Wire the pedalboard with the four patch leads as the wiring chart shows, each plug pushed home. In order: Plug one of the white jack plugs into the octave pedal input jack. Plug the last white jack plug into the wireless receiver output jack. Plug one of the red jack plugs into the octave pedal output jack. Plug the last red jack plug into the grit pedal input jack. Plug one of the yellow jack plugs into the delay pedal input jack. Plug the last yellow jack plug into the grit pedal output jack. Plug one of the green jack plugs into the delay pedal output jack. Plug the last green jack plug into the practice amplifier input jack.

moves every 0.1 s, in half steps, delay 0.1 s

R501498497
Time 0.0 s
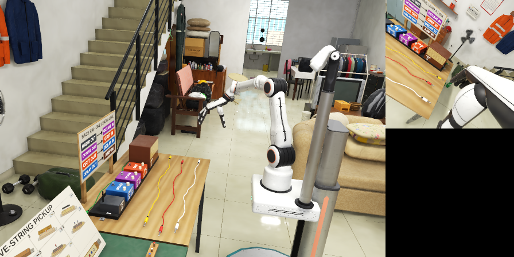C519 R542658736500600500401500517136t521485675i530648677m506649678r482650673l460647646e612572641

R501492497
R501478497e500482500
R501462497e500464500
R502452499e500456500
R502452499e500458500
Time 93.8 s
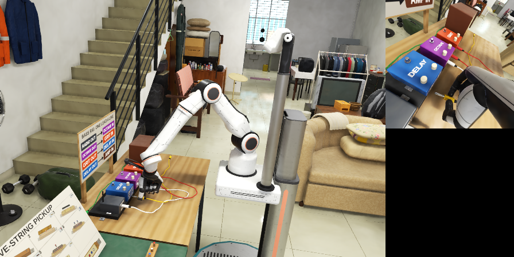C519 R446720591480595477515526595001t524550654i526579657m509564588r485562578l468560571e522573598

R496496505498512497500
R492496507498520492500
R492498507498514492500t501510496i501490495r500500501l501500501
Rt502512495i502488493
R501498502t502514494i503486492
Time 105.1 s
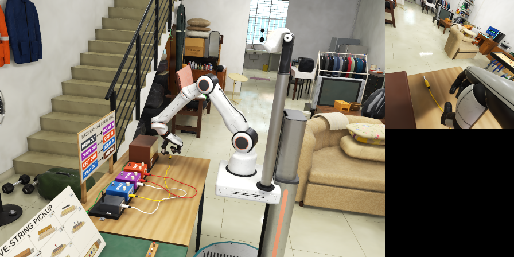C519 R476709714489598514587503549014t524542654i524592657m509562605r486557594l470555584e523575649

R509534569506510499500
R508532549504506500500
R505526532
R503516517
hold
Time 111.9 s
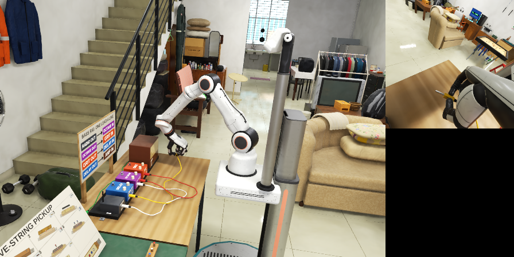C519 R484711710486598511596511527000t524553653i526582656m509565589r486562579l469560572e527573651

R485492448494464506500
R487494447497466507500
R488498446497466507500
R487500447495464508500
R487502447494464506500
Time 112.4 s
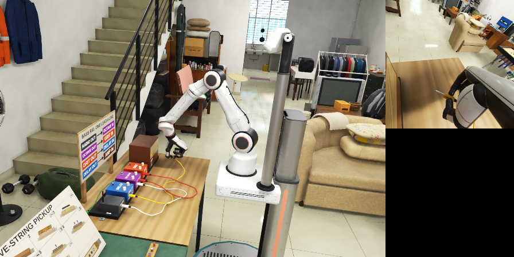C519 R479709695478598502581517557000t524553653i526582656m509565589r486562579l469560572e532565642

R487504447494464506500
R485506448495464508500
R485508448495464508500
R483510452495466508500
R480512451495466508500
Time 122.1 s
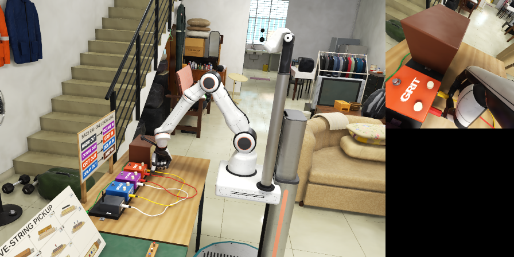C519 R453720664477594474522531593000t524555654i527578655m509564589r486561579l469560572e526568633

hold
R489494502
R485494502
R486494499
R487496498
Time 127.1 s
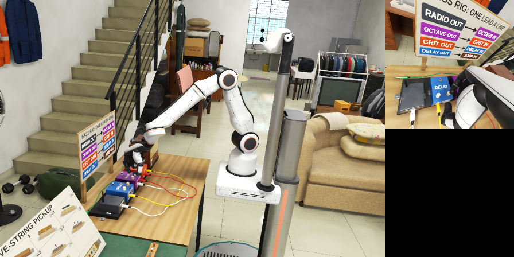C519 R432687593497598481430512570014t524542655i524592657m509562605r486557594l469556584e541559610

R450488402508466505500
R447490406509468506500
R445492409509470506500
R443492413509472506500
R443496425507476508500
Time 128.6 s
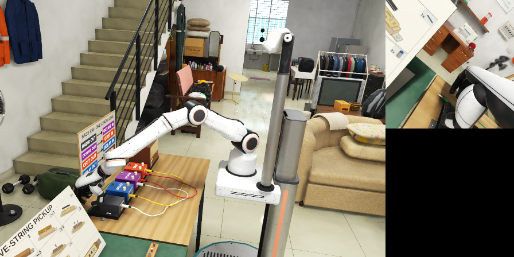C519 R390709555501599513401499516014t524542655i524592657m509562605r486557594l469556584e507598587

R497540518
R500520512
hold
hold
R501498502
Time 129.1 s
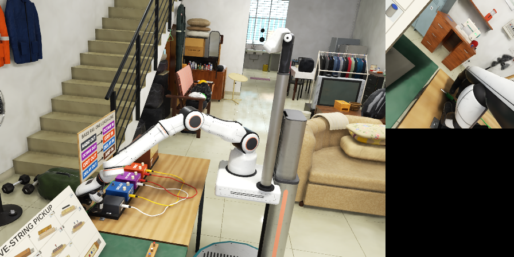C519 R389719558503599515401501516014t524542655i524592657m509562605r486557594l469556584e503604586

R498500501t500504500i500497500
R484510500500498500500t500504499i500498499
R468520498500496500500t501506498i501496498m500500498r500501498l501500498
R466534497500496500500t500499500i500499500m499500500r500501500l501500500
R472538496499496503500t500501499i500497499m500500499r500501499l501500499
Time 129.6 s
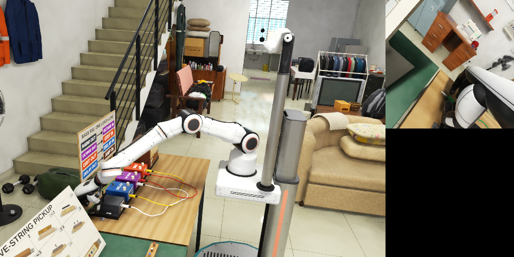C519 R386722558503599516401501515008t525546654i525589656m509562605r486557593l470556584e501609586

R483534499499496503500t500498501i500499501m500500501r500500501l500500501
R493524500t500503501i501495501m500500501l500500501
R498512501t500503501
R503506501t500504500i501495500
Rt500503500i500495500
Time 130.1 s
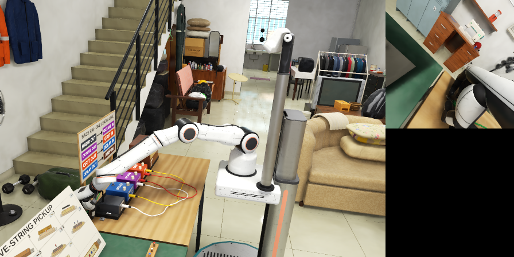C519 R380729557502599516401500512004t525548655i526585657m509562605r486557593l470556584e498619586

Rt500503500
Rt500503500i500496501
Rt499503500i500496501
Rt499504500i500496501
R504502500497500499500t500504500i500496501
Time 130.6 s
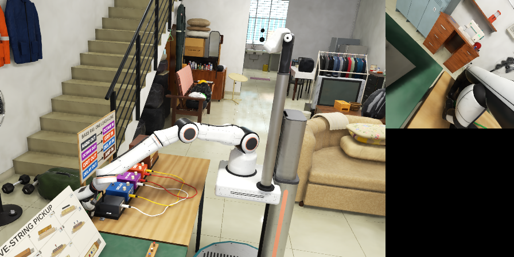C519 R380729557501599515401500512000t524552655i526579656m509562605r486557593l470556584e498619586

R505500492493500500500t501500499i500499500
R502498485489500502500t501503498i501497498m500500498r500500498l500500498
R501498474487500501500t501506496i501494496m500500495r500500496l501500496
R499498471488500500500t500503498i500497498r500500496
R498498473494500501500t500503499i500497499m500500495r500500496l501501496
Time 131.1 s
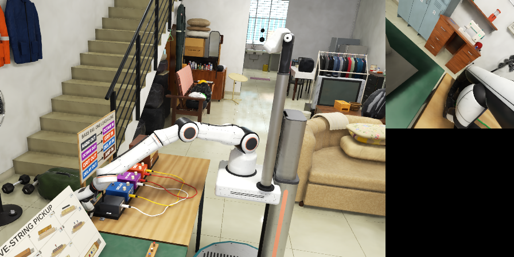C519 R380730553501600508401500512000t525555654i527576656m509562603r486557591l470556582e498618586

R499494479t500502499i500498499m500500499r500500499l500500499
Rt500501500i500499500m500500502r500500502l500500502
R502494499t500499500i500501500
Rt500498500i500502500m500500502
R503488505t500497500i500503500
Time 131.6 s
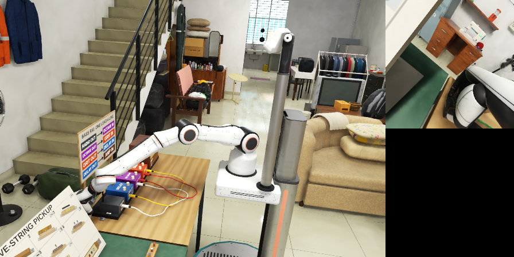C519 R380729548501600506401500512000t524555654i526577656m509561601r486557591l470556581e498620585

R508472509t500497500i499503500
R515460517504500500500t500492500i499509500m500500502r500500501l500500501
R527460528511500498500t500490501i498512500m500500503r500500502l500500502
R532470534515500498500
R530478533517500497500r499500502
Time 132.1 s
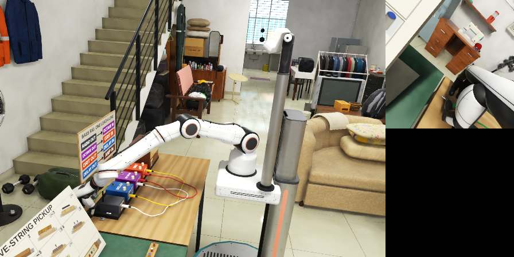C519 R383723552501600509401500512007t524546654i525587656m509562604r486557592l470556583e500612586

R525486527515500498500l500500501
R520490521511502498500m499500501
R514494515508502498500
R507498508
hold
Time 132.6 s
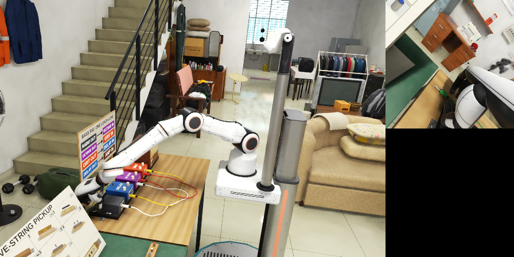C519 R388719559502598520401499513013t524542655i525591656m509561605r486557594l469556584e503605586

hold
hold
R502498503
R499500503t500502500i500498501
R486510504496500500500t500502499i500499500r500500499
R472522503494498501500t500501500i500499500r501500500
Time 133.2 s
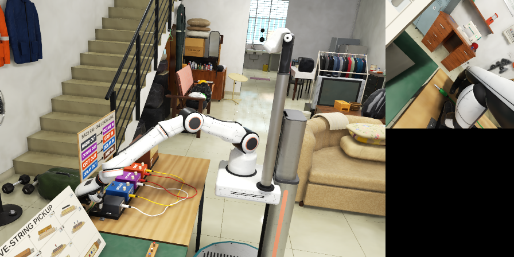C519 R388720559503598521401500512013t524542655i524591656m509561605r486557594l469556584e503606586

R470534504493498500500t500501499i500498499
R477538500492500502500t500501500i500498500
R487532501t500504500i501495500r499500500
R497522502
R501512502t500503500i500495500
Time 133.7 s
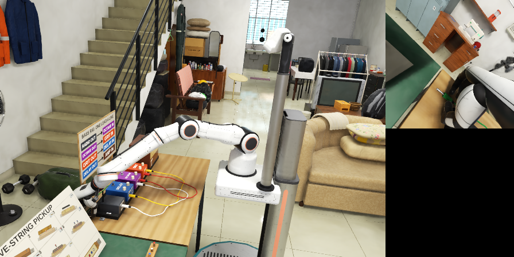C519 R381728559502599516401500512009t524545654i525589657m508561605r486557594l469556584e498616587

Rt500502500i500496500
Rt500502500i500496500
Rt500503500i500496500
Rt500503500i500496501
Rt500499500i500496501
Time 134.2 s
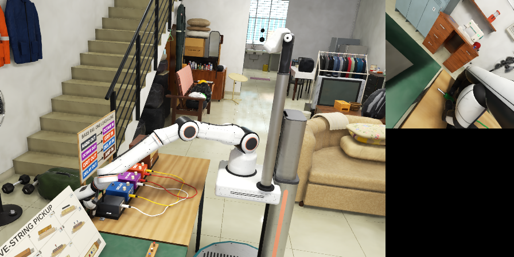C519 R381730559501599515401499512002t524549654i526583656m508561605r486557594l469556585e498617587

R505502501t500501499i500499499
R506482499t501508496i501493496m500501497r500501497l501500497
R507456496498498501500t502515493i503488493m500500495r500500496
R505424490498498504500t502517492i503485492r500500496l501501496
R509410488498498504500m500500495r500500496l501501496
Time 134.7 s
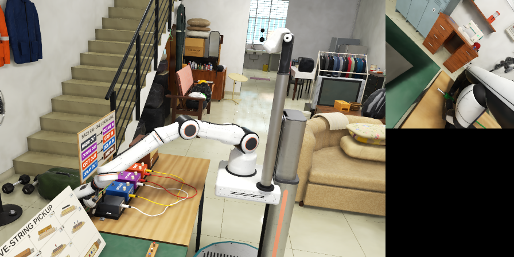C519 R381725559501599515401499511000t525552653i526581655m509562602r486557591l470556582e499613587

R514400485499498505500t502516493i502484492m500500496r500500496
R517398485499498505500m500500496r500501496l501501497
R521392485500498507500i503484491m500500496r500501496l500501497
R525390487501498506500t502517492m500500496r500501496l500501497
R526392493501500506500m500500496r500501496l500501497
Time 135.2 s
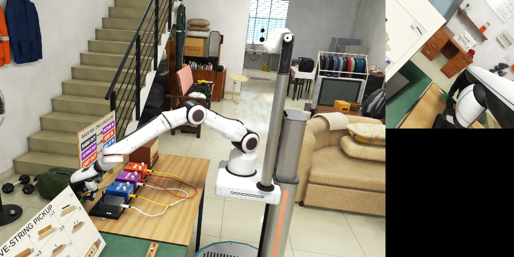C519 R384699554494599513401492510000t524552654i526581656m509562595r486558585l470558577e508595588

R526390501502502508500m500501496r500501497l500501497
R525392511502504508500
R525394518502504508500m500502498r499502498
R521394527502506508500
R520396533502506508500
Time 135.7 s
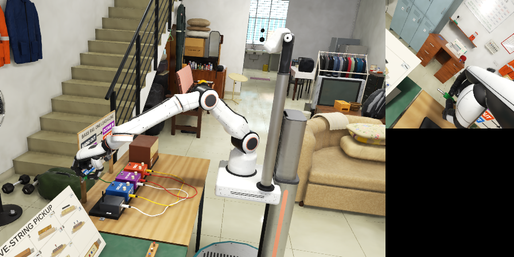C519 R390670555485598515402484511000t524552654i526581656m509563590r486559581l469559573e520578592

R517396539501508509500
R518400545501508509500
R516400549501510509500
R514402550502510511500
R513402553500510512500
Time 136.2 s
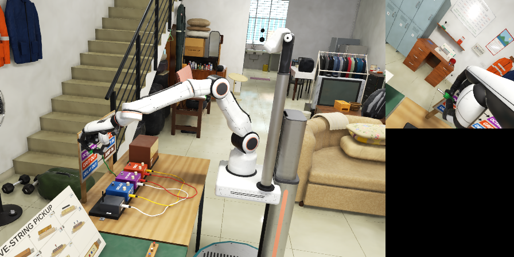C519 R394643565477596516405474518000t524552654i526581656m509564589r485560580l469559573e532566599

R514404554500512512500
R514406557500512512500
R512408558500512512500
R511408561498514513500
R511408561499514514500
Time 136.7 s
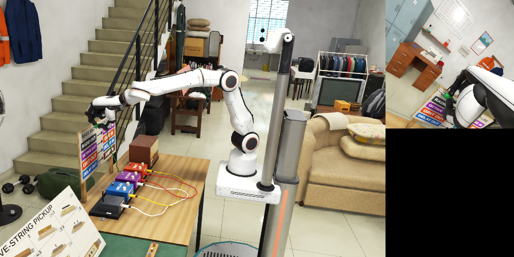C519 R396617580468593518411464527000t524552654i526581656m509564589r485560580l469559573e543559606

R511410561499514514500
R511410561499514514500
R511412561499514514500
R512410565499514514500t503515493r500502499l500500499
R511410564499514514500
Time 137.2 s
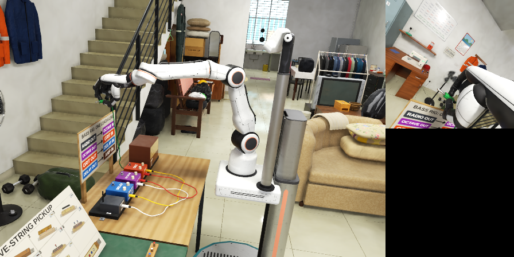C519 R398593597458588521421452539000t524552654i526581656m509564589r485560580l469559573e551555611

R511412564500516516500t502512495i502487493m500500499
R511412564499516517500
R510414562499516517500t502514494i503486492
R510414562499516517500t502515493i503485491
R511412564499516517500t502516492i503484490
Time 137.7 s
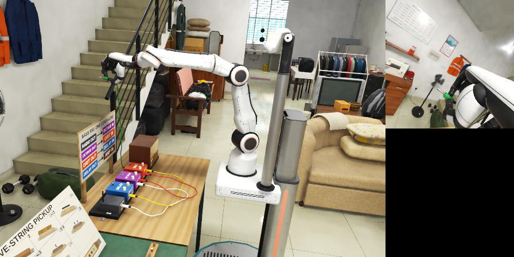C519 R399568614448581526435443550000t525552654i526581656m509564588r486561579l468559572e555554614

R509414565499516517500
R509414565499516517500
R510414562500518519500
R510412562499518522500
R510412562499516522500
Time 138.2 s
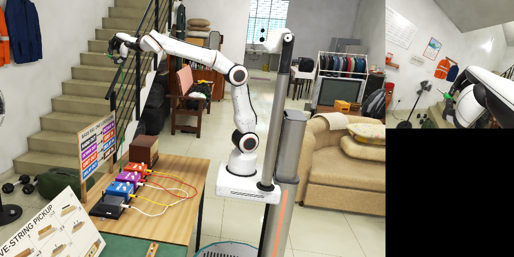C519 R401544631440573533454435560000t525552654i526581656m509564588r486561579l468559572e554554616

R510414562498516520500
R508414560497518523500
R508418556497516523500
R508422551499514522500
R507430547499514522500
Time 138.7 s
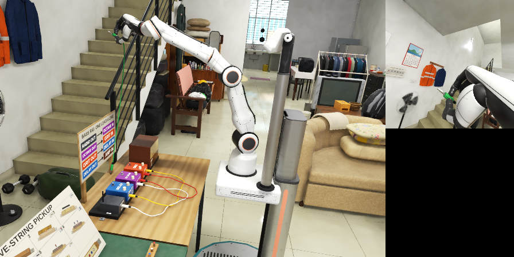C519 R402520648432562540477430568000t525552654i526581656m509564588r486561579l468559572e546556616

R506438541499512522500
R508446537500510519500
R528456530499508510500
R550468521498502501500
R571474520498500497500
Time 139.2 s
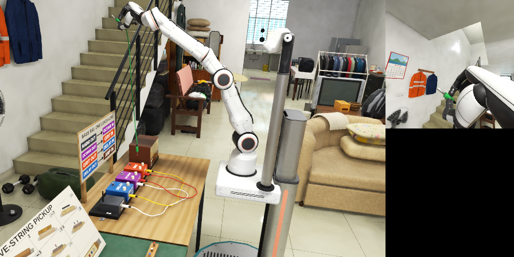C519 R404505659428552546494430571000t525552654i526581656m509564588r486561579l468559572e538560617

R582480523496498493500
R587486524495498491500
R595490526495498491500
R602494529494500490500
R605498535494500490500
